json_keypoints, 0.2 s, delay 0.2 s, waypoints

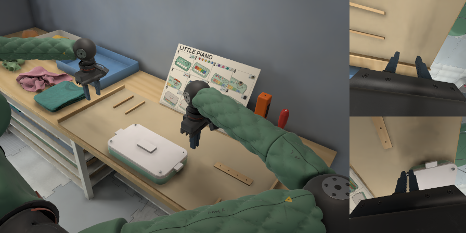R 662 -131 110, 0 -1 -100, -100 -6 0, 8. L 593 379 129, 0 0 -100, -100 -6 0, 43. Camera 33 -596 802, 60 54 -59, 67 -74 1
{"right": {"points": [661.9, -130.8, 230.0, 675.8, -130.6, 110.0, 647.6, -132.2, 110.1]}, "left": {"points": [592.8, 379.1, 249.1, 561.3, 377.3, 129.1, 624.4, 381.0, 129.1]}}

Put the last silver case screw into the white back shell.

{"right": {"points": [648.2, -92.9, 204.0, 661.7, -91.7, 84.0, 634.4, -93.1, 84.1]}, "left": {"points": [592.9, 379.2, 249.1, 561.2, 376.6, 129.2, 624.4, 381.0, 129.1]}}
